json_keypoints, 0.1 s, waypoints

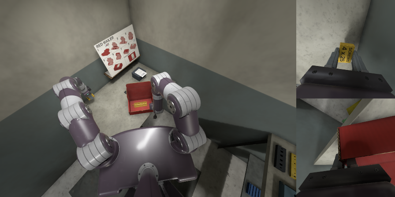R 426 -119 39, 61 1 -79, -1 100 0, 13. L 559 451 93, 11 6 -99, 75 65 12, 40. Base. Camera 10 -7 865, 50 -7 -86, -14 -99 0
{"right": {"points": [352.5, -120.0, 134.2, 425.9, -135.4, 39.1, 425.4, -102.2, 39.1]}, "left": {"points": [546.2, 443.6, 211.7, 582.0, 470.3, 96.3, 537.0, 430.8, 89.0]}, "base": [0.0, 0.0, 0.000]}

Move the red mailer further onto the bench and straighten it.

{"right": {"points": [357.7, -120.9, 154.4, 430.8, -129.5, 59.1, 430.5, -109.5, 59.1]}, "left": {"points": [534.9, 415.2, 222.0, 561.8, 441.3, 105.2, 528.8, 403.3, 100.1]}, "base": [0.2, 0.6, 0.000]}
